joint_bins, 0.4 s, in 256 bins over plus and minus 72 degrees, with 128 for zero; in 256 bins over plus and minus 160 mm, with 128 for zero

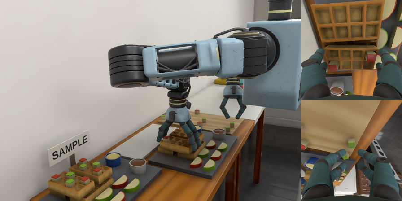R joints 93 92 -122 139 -91 63 18, 254 -231 921, -15 34 -93, -91 -41 0, 26, tips 19 -21 131, 19 21 131, -19 21 131, -19 -21 131. L joints 88 41 -111 127 -104 74 -90, 331 107 916, 0 0 -100, -100 -3 0, 112, tips 19 71 129, 19 -71 129, -19 -71 128, -19 71 128. Torso joints 758. Base. Camera -127 889 1331, 57 -78 -28, -81 -58 -4

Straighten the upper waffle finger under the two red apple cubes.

128 128 128 128 128 128 128 59 128 128 128 128 128 128 128 128 128 128 128 128 128 128 128 128 128 128 128 255 128 123 129 128 133 129 128 133 129 128 123 129 128 128 128 128
